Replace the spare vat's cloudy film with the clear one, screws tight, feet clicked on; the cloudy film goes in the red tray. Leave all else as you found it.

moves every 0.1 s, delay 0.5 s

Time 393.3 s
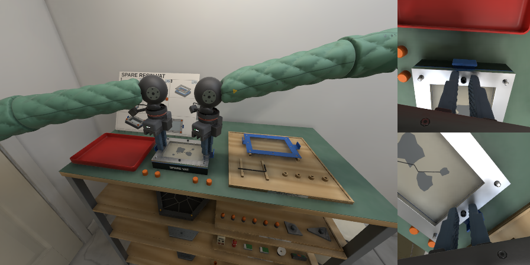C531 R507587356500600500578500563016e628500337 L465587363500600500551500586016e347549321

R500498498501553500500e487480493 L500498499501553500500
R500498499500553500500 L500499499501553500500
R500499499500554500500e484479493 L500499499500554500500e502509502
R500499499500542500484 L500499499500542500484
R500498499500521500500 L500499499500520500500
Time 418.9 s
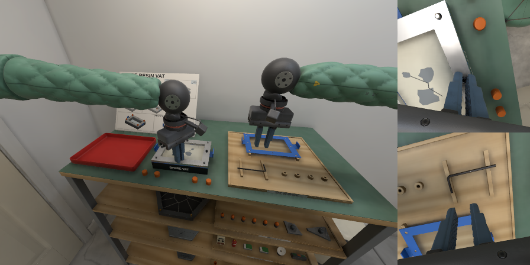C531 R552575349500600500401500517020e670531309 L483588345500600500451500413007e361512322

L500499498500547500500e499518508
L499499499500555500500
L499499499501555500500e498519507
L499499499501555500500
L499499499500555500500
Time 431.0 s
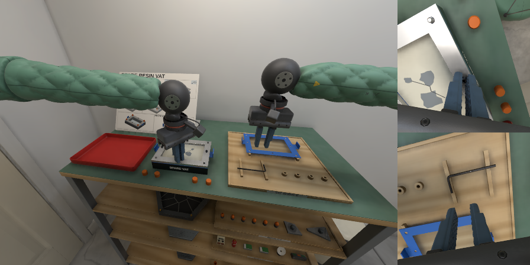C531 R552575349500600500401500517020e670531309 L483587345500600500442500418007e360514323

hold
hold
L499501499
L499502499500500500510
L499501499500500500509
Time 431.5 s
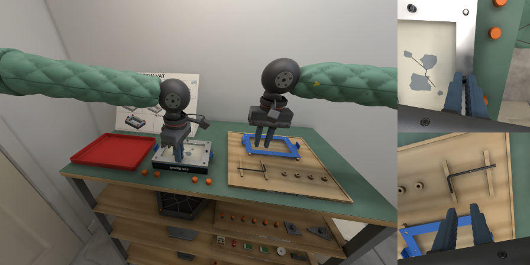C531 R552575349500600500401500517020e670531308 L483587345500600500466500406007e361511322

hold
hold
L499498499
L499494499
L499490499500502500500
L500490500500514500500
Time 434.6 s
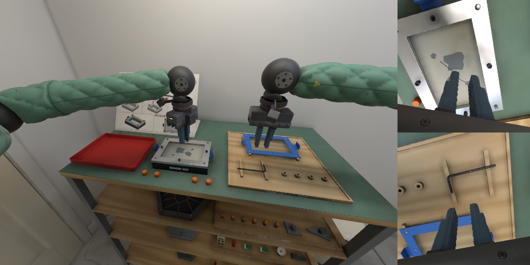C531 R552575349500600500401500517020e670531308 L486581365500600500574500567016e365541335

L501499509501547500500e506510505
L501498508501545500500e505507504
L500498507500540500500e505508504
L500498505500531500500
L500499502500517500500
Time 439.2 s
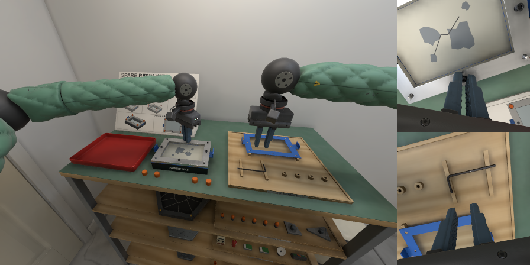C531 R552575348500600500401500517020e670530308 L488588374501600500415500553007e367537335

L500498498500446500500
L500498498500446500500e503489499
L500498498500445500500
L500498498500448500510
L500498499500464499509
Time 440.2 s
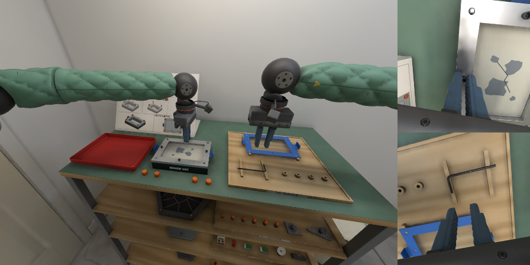C531 R552575348500600500401500517020e670531308 L488588374500600500481500402013e368525333

L499498499500551500500
L499500499500553500500e500516505
L499499499501554500500
L499498498501553500500
L500499498500554500500e502514505
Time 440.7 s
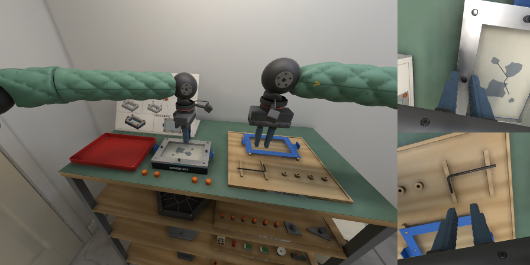C531 R552575349500600500401500517020e670531308 L488587375500600500457500410016e368527333

L499499499500554500500
L499499499500553500500
L499499499500554500500e503515505
L500499499500553500500
L500499499500553500500e503511504
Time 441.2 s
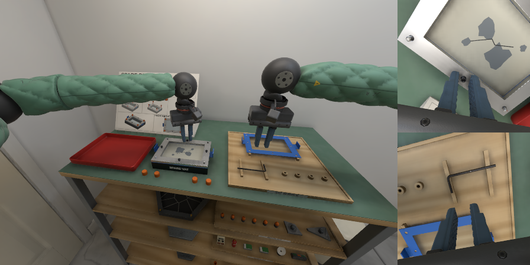C531 R552575348500600500401500517020e670530308 L488587374500600500401500490016e367533335

L499499499501553500500
L499498499501554500500
L499499499500554500500e503512504
L499499499500554500500
L499498499501553500500
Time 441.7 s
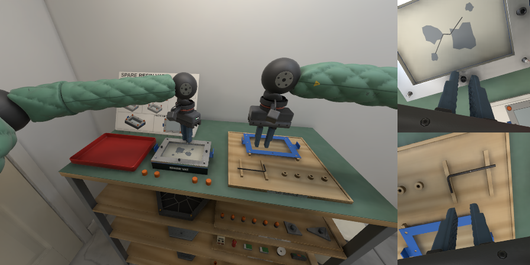C531 R552575348500600500401500517020e670530308 L488588374500600500438501579016e367540336

L499499498501554500500e503510503
L500499499500554500500
L500498499500554500500
L499499499500554500500e503510503
L499499499501554500500
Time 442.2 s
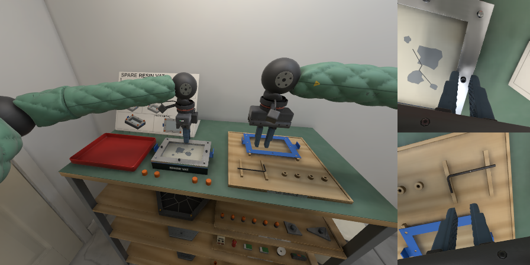C531 R552575348500600500401500517020e670531308 L488587374500600500535500594016e367545337

L499499499501555500500
L499499498500553500500e504509503
L499499499500554500500
L499499499500554500500
L499499499500542500484e502508502
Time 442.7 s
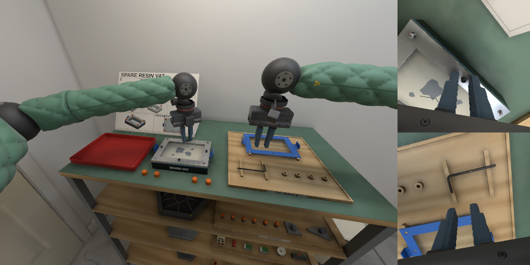C531 R552575348500600500401500517020e670530308 L488587374500600500598500518016e368549338

L500498499500519500500
L500498499500505500500
hold
hold
hold
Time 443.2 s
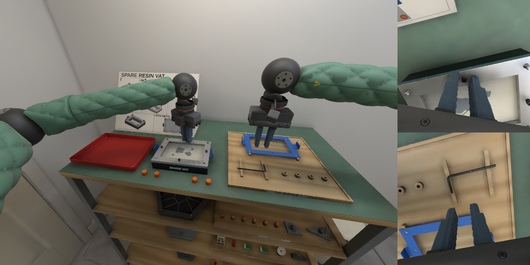C531 R552575348500600500401500517020e670531308 L488588374500600500573500431016e368553338

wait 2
L499498499501478499500
L499498499501455499500e501497500
L499498499500446500500
L499498499500447500500
L499498499500446500500e501494500
L499498499500447500500
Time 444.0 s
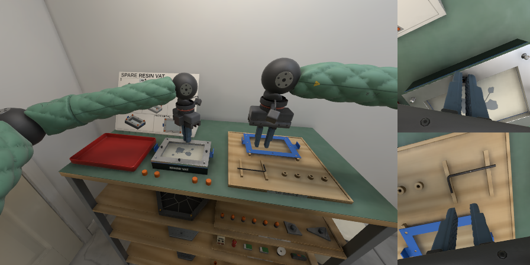C531 R552575349500600500401500517020e670531308 L488588374500600500572500431007e368553338

L499498499500447500500
L499498499500446500500e501494500
L499498499500446500500
L499498499500447500500e501494500
L499498499500446500500
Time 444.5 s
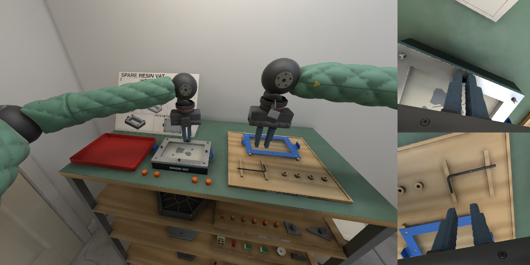C531 R552575348500600500401500517020e670531308 L488588374500600500597499524007e368549338

L499498499500446499500e502493500
L499498499500447499500
L499498499500446500500e502492500
L499498499499446500500
L499498499500447500500
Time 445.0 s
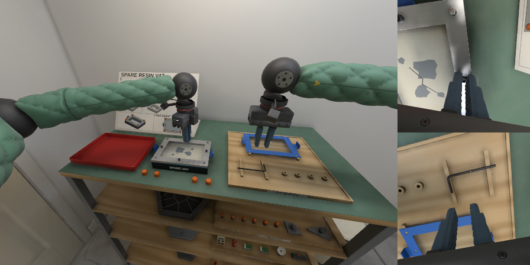C531 R552575348500600500401500517020e670530308 L488587374500600501530499595007e368544337

L499498499500446500500e502492500
L499498499500447500500
L499498499500446500500e501491499
L499498499500447499500
L499498499500446500500e502490499
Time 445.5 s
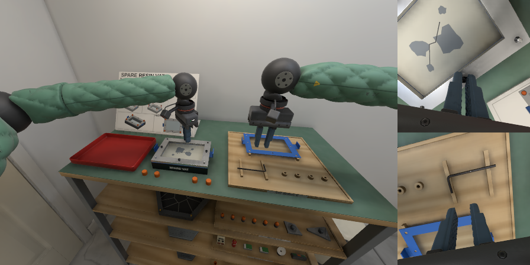C531 R552575349500600500401500517020e670530308 L488587374500600500434500575007e367539336

L499498499500447500500
L499498499500447500500
L499498499500446500500e503489499
L499498499500447500500
L499498499500446500510
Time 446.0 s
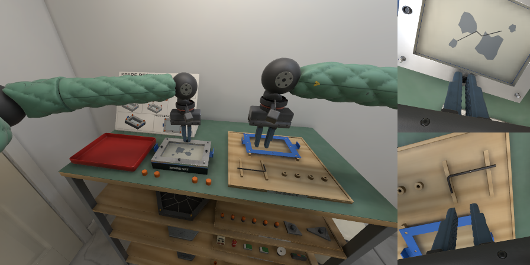C531 R552575349500600500401500517020e670530308 L488587374500600500401500484007e368533335

L499498499500462500509
L499498499500485500500
hold
hold
L500499498501517500500e503504503
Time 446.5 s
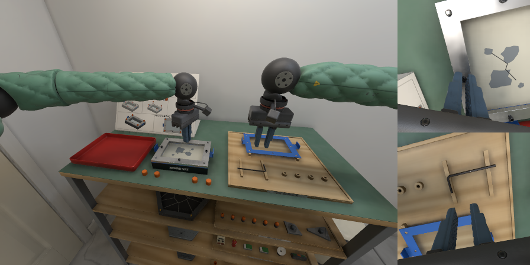C531 R552575349500600500401500517020e670531308 L488587375500600500462500408007e368526333

L500499499501540500500
L499499499500552500500
L498499499500555500500e501516505
L499499499500554500500
L500499499500553500500
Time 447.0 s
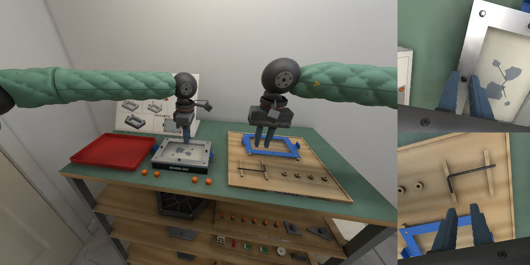C531 R552575349500600500401500517020e670531308 L488587375500600500481500402016e368526333

L500499499500553500500e502514505
L499498499501554500500
L499498499501554500500
L499499499500553500500e502513504
L499499499500553500500
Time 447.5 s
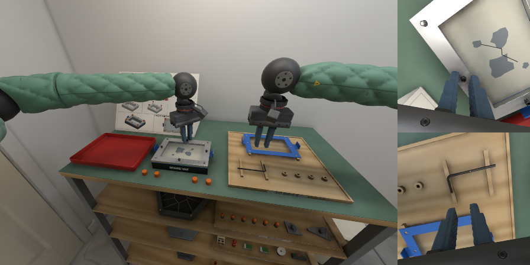C531 R552575348500600500401500517020e670530308 L488587374500600500409500460016e368533335

L500499498501553501500
L500499498501553501500e503511504
L499498499500553500500
L499499499500553500500e501512503
L499500499500554500500
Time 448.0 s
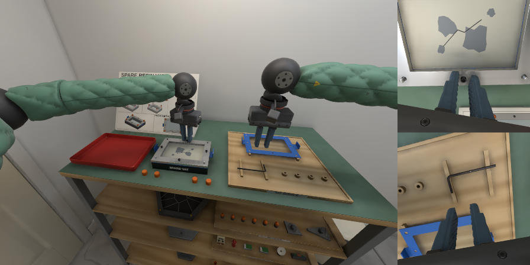C531 R552575348500600500401500517020e670530308 L488587375501600500418500557016e367539336

L499498499500554500500
L499499499500554500500e503510503
L500499499501553500500
L500498499501553500500
L499498499501553500500e503510503
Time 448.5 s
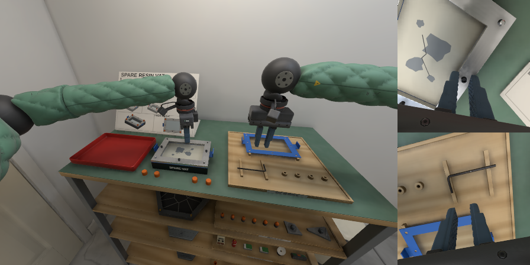C531 R552575348500600500401500517020e670530308 L488588374501600500505500600016e367544337

L499499499500554500500
L499499499500554500500e504508503
L499499499501553500500
L499499499501553500500
L499499498500553500500e504510503
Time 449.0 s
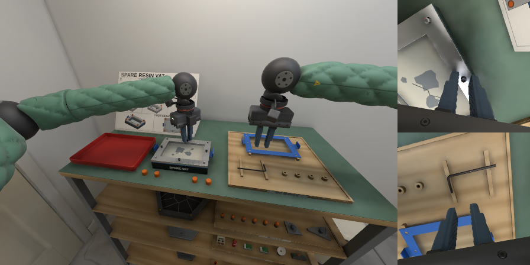C531 R552575348500600500401500517020e670530308 L488587374501600500588499548016e368549338

L499499499500541500484
L499498499500521500500
hold
hold
hold
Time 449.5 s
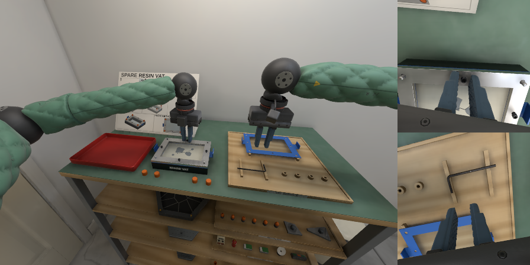C531 R552575348500600500401500517020e670530308 L488588374500600500587500450016e368553338

hold
L500499499500477500500
L500499499500455500500e500495500
L499499499500448500500
L499499499500447500500
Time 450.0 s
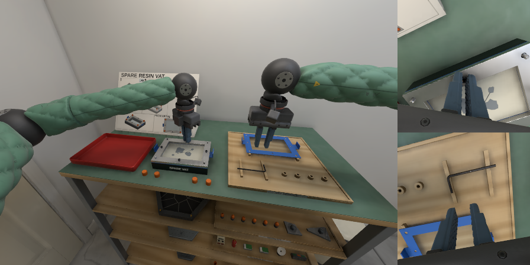C531 R552575348500600500401500517020e670531308 L488588374500600500569500428007e368554338

L499499499500446500500
L499499499500446500500e501494500
L499499499500446500500
L499499499500446500500
L499499499500446500500e501494500
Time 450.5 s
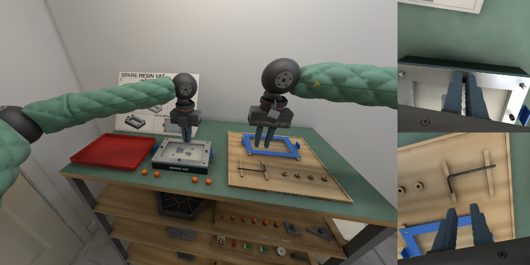C531 R552575349500600500401500517020e670531308 L488588375500600500600500493007e368551338

L499499499500446500500
L499499499500446500500
L499499499500447500500e502493500
L499499499500446500500
L499499499500447500500
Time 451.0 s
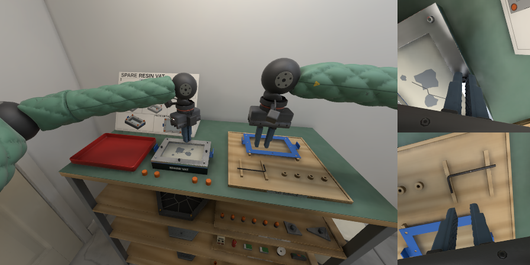C531 R552575349500600500401500517020e670531308 L488588374501600500558500581007e368547337

L499498499500446500500e502492500
L499498499500446500500
L499498499500446500500
L499498499500447500500e502493500
L499498499500447500500
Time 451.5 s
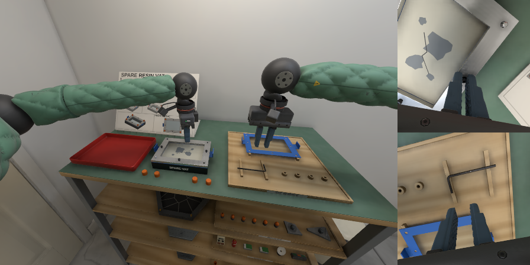C531 R552575349500600500401500517020e670531308 L488587375500600501461500592007e367542337

L499498499500446500500e502490499
L499498499500446500500
L499498499500447500500e503492500
L499498499500447500500
L499498499501446500500e503489499
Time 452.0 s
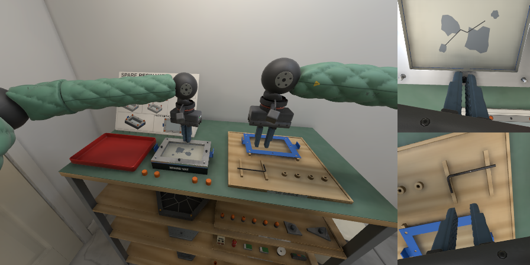C531 R552575349500600500401500517020e670531308 L488588375500600500401500515007e368536335

L499498499501446500500
L499498499500447500510e503489499
L499498499500463500509
L499498499500485500500
hold
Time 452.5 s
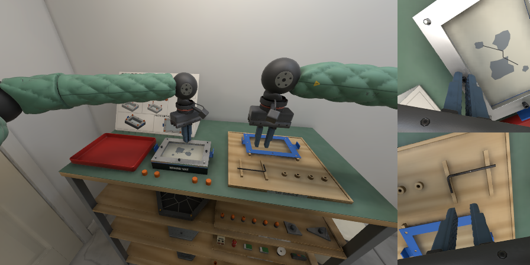C531 R552575349500600500401500517020e670531308 L488587375500600500436500423007e368530334

hold
L500499498501517500500
L500499498501540500500
L499499499500551500500e501515505
L499499500500554500500
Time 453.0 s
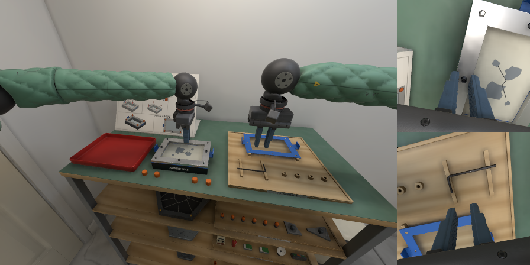C531 R552575349500600500401500517020e670531308 L487588375500600500485500401016e368526333

L499499499500554500500e502515505
L499499498500554500500
L499498499500553500500e503514505
L500499499500552500500
L500499499500553500500e501513504
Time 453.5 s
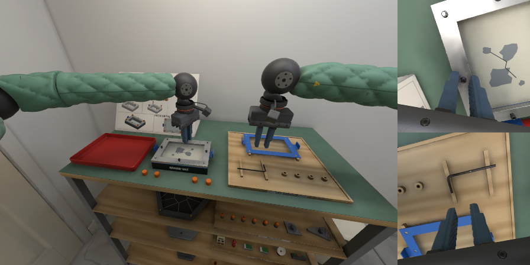C531 R552575349500600500401500517020e670531308 L488587375500600501425500434016e368531334

L499499499500554500500
L499498499501553500500
L499499499501553500500e503513504
L499499499500553501500
L500499499500553501500e503511504
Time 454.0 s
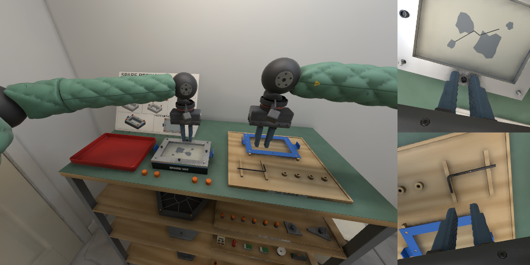C531 R552575348500600500401500517020e670531308 L488588374500600500405500530016e367537335

L500499499500554500500
L499498499500554500500e502511503
L499499498500554500500
L499499498500553500500e502511503
L499499499501554500500
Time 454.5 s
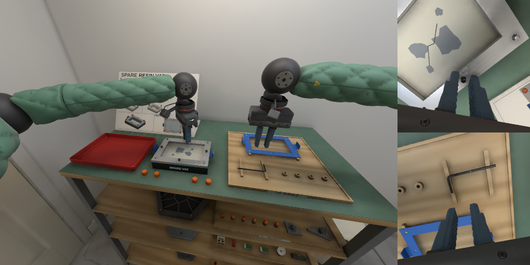C531 R552575348500600500401500517020e670530308 L488587375500600500475500597016e368542337

L499498499501554500500e503511503
L499500499500554500500
L500499499500553500500e503510503
L500498499500553500500
L499498499500554500500e502507502
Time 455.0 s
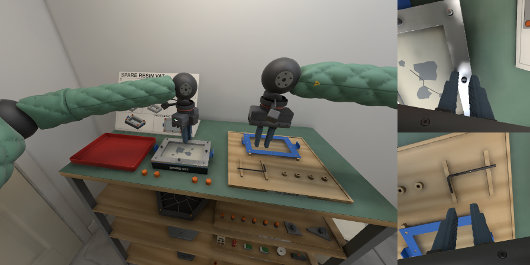C531 R552575348500600500401500517020e670531308 L488587374500600500569499572016e368547337

L499500499500554500500
L499499499501553500500
L499499499500542500484
L499498499500520500500
hold
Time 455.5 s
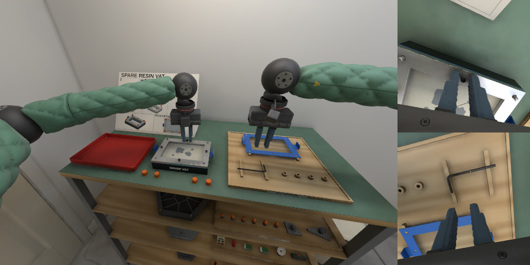C531 R552575348500600500401500517020e670531308 L488588374500600500598500478016e368551338

hold
hold
hold
L500499498500477500500e502497501
L500499498500455500500
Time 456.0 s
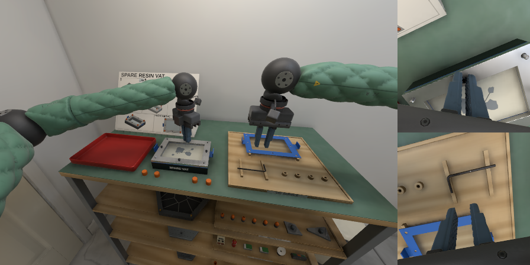C531 R552575348500600500401500517020e670530308 L488588374500600500569500428007e369554339

L500499498500447500500e500496500
L500499499500447500500
L499499499500446500500e501494500
L499499499500445499500
L499499499500446500500
L500499499500446500500e503494501
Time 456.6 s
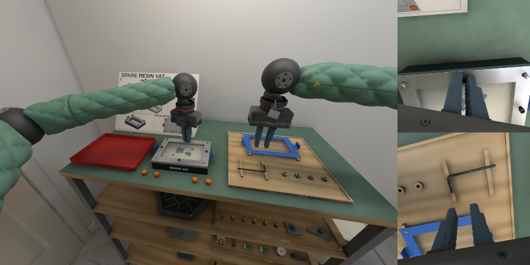C531 R552575348500600500401500517020e670531308 L488588374500600500596500473007e368551338

L500499499500447500500
L500499498500447500500
L499499499500447500500e501495500
L499499499500446500500
L499499499500446500500e502493500
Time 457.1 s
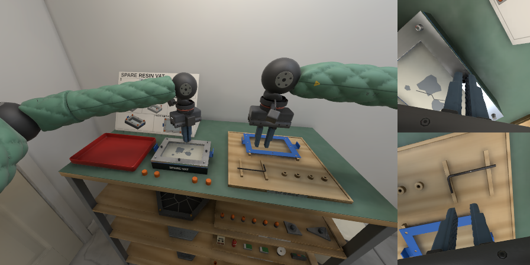C531 R552575349500600500401500517020e670531308 L488587375500600500573500569007e368547338

L500499499500446500500
L500499499500446500500
L500499498501446500500e500491499
L499499498501446499500
L499499498500447499500
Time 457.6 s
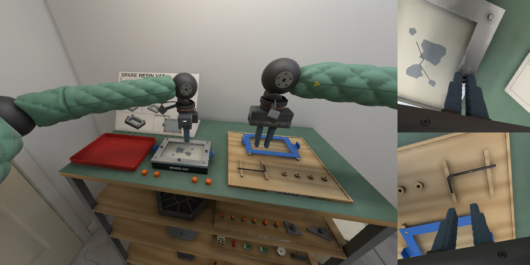C531 R552575349500600500401500517020e670531308 L488587375500600500481500598007e368543337

L499499499499447500500e502493500
L500499499499447500500
L500499499500447500500
L500498499501446500500e502491499
L499499498501446500500
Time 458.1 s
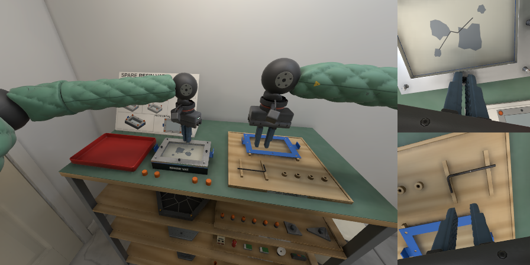C531 R552575348500600500401500517020e670531308 L488588375500600501406500534007e367538336

L499499498500446499500e501490498
L499499498500446499500
L499499498500447500510
L500498499500463500509
L500499499500485500500
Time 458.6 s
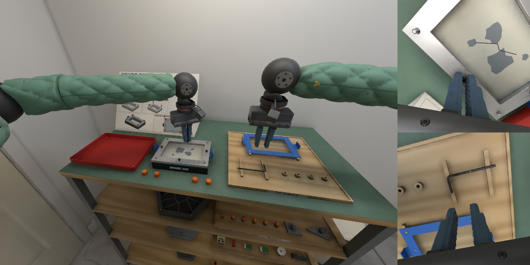C531 R552575349500600500401500517020e670530308 L488587375500600500422500438007e368531334

L499499499
L499498498500501500500
L499498499500517500500e501503502
L499499499500540500500
L499499499500552500500
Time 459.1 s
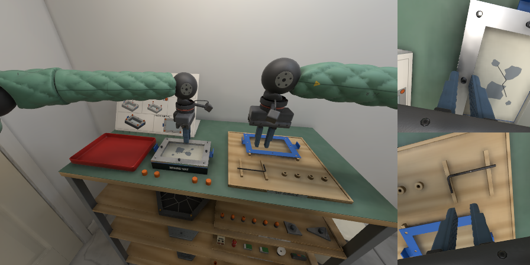C531 R552575348500600500401500517020e670531308 L488587375500600500485500401016e368526333

L499499499500554500500e501515505
L499498499500554500500
L499498499500553500500
L499499499500554500500e502516505
L500499499500555500500
